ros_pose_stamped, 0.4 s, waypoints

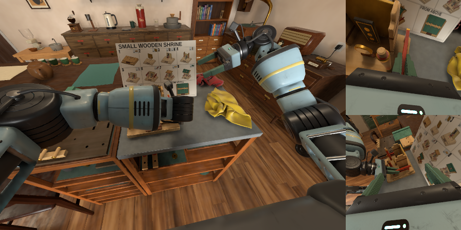R 657 -218 1027, 14 88 -45, 99 -16 -1, 110. L 616 -78 869, 76 2 -65, 3 -100 0, 9. Base. Head -10 46. Camera 218 -14 1232, 68 -12 -72, -17 -98 0
right_pose: {position: {x: 0.6567, y: -0.2177, z: 1.0272}, orientation: {x: -0.649, y: -0.550, z: -0.397, w: 0.345}}
right_gripper: {position: 0.1100}
left_pose: {position: {x: 0.6155, y: -0.0776, z: 0.8687}, orientation: {x: -0.907, y: -0.011, z: -0.421, w: 0.006}}
left_gripper: {position: 0.0091}
base: {forward: 0.0000, left: 0.0000, turn_left: 0.000}
head: {pan: -0.175, tilt: 0.803}

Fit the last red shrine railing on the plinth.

right_pose: {position: {x: 0.6566, y: -0.2179, z: 1.0276}, orientation: {x: -0.651, y: -0.548, z: -0.398, w: 0.342}}
left_pose: {position: {x: 0.6155, y: -0.0777, z: 0.8644}, orientation: {x: -0.906, y: -0.012, z: -0.424, w: 0.006}}
left_gripper: {position: 0.0000}
base: {forward: -0.0003, left: 0.0001, turn_left: 0.000}
